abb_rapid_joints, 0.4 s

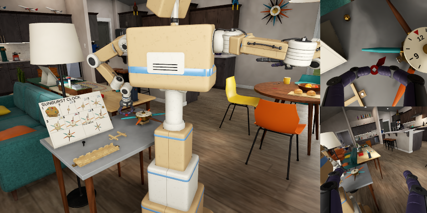R joints 105 123 -100 101 -56 70 144, 235 -452 494, 54 83 -14, 79 -56 -27, 126, tips 0 -74 146, 0 74 147. L joints 23 74 -102 123 16 -65 -149, 174 434 105, 31 28 -91, 68 -73 1, 13, tips 0 16 130, 0 -13 131. Torso joints 698. Base. Camera -1069 -385 637, 87 38 -31, 40 -92 -2
T_ROB_R: MoveAbsJ [105.1,123.1,-99.9,101.2,-56.2,70.4,143.9], vmax, fine, tool0;
T_ROB_R: g_MoveTo 126.1;
T_ROB_R: Set_thumb [0.0,-74.4,146.1];
T_ROB_R: Set_index [0.0,73.6,146.7];
T_ROB_L: MoveAbsJ [22.6,74.0,-102.3,123.3,16.2,-64.6,-149.0], vmax, fine, tool0;
T_ROB_L: g_MoveTo 12.7;
T_ROB_L: Set_thumb [0.0,16.0,130.0];
T_ROB_L: Set_index [0.0,-13.3,131.0];
Set_torso [698.0];
Set_base [0.0,0.0,0.0];

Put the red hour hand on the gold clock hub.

T_ROB_L: MoveAbsJ [31.0,66.9,-93.2,122.3,-4.3,-67.4,-152.0], vmax, fine, tool0;
T_ROB_L: g_MoveTo 0.4;
T_ROB_L: Set_thumb [0.0,9.8,126.7];
T_ROB_L: Set_index [0.0,-3.7,126.2];
